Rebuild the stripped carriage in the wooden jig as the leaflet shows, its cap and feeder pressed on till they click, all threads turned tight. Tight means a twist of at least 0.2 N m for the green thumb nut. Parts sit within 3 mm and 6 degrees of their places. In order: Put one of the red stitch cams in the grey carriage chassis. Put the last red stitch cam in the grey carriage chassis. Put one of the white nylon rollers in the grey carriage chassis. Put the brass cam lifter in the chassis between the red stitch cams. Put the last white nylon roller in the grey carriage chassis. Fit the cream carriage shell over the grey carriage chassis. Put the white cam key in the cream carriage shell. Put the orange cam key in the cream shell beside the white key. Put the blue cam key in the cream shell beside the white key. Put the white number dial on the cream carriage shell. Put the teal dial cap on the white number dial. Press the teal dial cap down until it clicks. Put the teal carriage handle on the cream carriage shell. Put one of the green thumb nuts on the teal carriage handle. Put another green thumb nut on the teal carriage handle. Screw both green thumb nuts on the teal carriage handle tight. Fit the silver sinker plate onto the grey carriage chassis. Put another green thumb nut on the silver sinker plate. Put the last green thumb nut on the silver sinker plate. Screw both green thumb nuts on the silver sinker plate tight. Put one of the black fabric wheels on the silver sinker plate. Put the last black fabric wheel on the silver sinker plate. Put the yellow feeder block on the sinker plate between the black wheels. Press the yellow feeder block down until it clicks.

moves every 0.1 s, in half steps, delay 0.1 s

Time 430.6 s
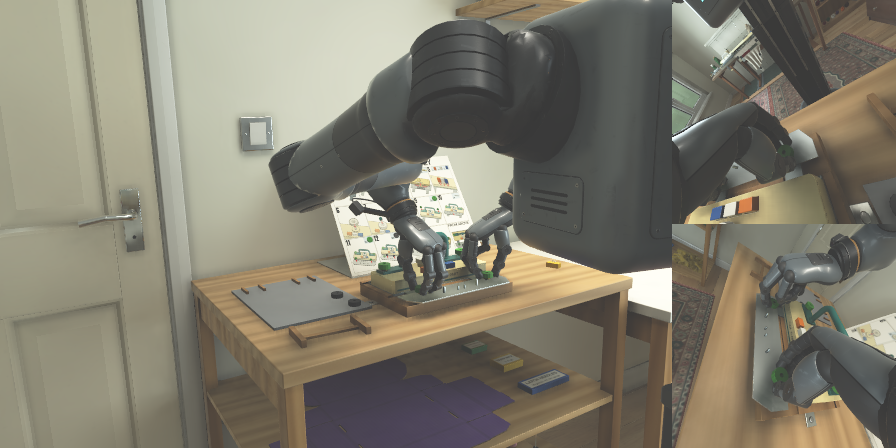C510 R576575513500600500400500506017t516530623i525565625m506560623r487542557e669489473 L539574492500600500440500580017t517469623i525437624m506435624r486458557e489516436

R499502494500478500500t500499500i500501500m500501500 L503502496500480500500i500498500
R500502496499448498500t500499500i500502500m500501500 L501502497500450500500t500500499m500498500
R500504496497432499500t500499500m500501500 L501504497500434500500
R500504496498416501500 L501504497501418497500e444504443
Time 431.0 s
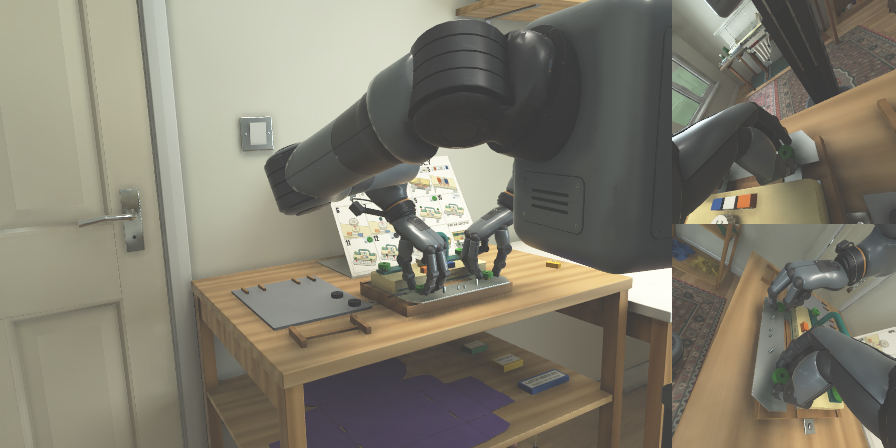C510 R576575513501600500401501485021t514528623i525567625m506563623r487541559e668490474 L539575492500600500425500566021t517472623i525435624m506434624r487459558e488517434

R500502496500402500500t501499500 L501502497501402497500m500501500
R501502497500394500500m500500499 L499502498501394497500t500501501i500498501m500500501r500501504
R500500500500392500500e398518520 L499502498501392497500t500499500i500500501m500501500r500501509
R501500502499394498500t500501499 L500502500502394499500t500495499i500503499m500502499r500500506
